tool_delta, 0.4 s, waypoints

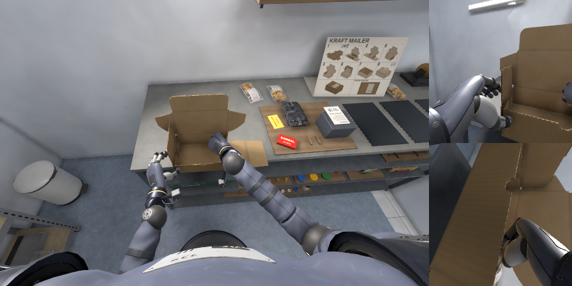R 36 623 422, 35 64 68, -89 0 46, 0, tips 11 32 123, 18 43 123, 6 45 63, -10 43 56, -22 42 51. L -168 593 311, 32 59 75, 60 49 -64, 58, tips 15 -9 124, 21 -82 125, 4 -82 125, -13 -83 122, -28 -85 109. Base. Head -4 56. Camera 1501, 0 83 56, 100 0 0

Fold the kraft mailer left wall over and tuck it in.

R508499509501502499500t509534484i506473482m500500500r500499501l501500501 L505498503500497518497t500497500i500500500m500500500r500500500l500500500 B500500500 E500500
